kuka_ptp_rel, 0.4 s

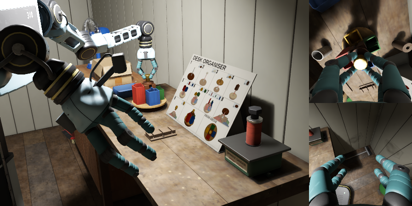R joints -16 61 29 132 62 -74 108, 471 -357 330, 68 10 -73, 15 -99 0, 69, tips 19 -42 131, 19 43 131, -19 42 131, -19 -42 131. L joints 5 55 29 65 44 -101 147, 335 671 163, 0 0 -100, 100 9 0, 14, tips 18 16 131, 19 -15 131, -19 -15 131, -19 15 131. Torso joints 852. Base. Camera 559 -804 567, -13 93 -34, 99 11 -5

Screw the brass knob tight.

R: PTP_REL {A1 0.04, A2 0.05, A3 -0.06, A4 -0.01, A5 -0.01, A6 0.01, A7 0.04}
R: GRIP(69.1)
L: PTP_REL {A1 -2.94, A2 3.91, A3 -3.92, A4 -0.67, A5 6.84, A6 2.82, A7 -39.97}
L: GRIP(0.0)
L: SET_thumb({thumb_x 0.1, thumb_y -7.0, thumb_z -2.8})
L: SET_index({index_x 0.0, index_y 12.0, index_z -5.4})
L: SET_middle({middle_x 0.0, middle_y 11.7, middle_z -5.6})
L: SET_ring({ring_x 0.0, ring_y -12.3, ring_z -5.6})
